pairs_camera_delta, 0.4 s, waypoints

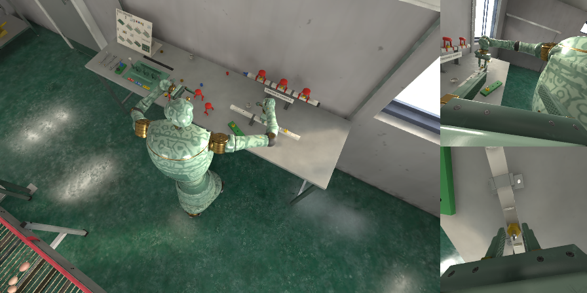R 339 -203 1737, 3 43 90, 50 -79 36, 35. L -216 -331 1572, 86 48 -17, -51 76 -40, 110. Base. Camera 2437, -2 -42 -91

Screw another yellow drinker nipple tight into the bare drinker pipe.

R: position x=+0 y=-1 z=+0 rotation rx=-0.6 ry=-7.4 rz=-15.5 grip=-13 | L: position x=+0 y=+0 z=+0 | base forward=+0 left=+0 turn_left=+0.0
